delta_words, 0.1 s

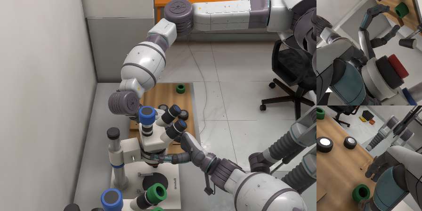R -14 972 821, 0 100 0, 96 0 26, 56, tips 22 20 153, 34 96 155, 9 97 155. L -9 827 654, -99 -10 3, -3 0 -100, 81, tips 21 -7 153, 34 -109 155, 9 -109 155. Base. Camera 1893, 0 70 71, 100 0 0

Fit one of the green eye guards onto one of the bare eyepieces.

R right 1 down 12 open 1t500500500i500500500m500500500 L right 0 tipaway 0 close 15t502473498i499513500m499513498 B500500500
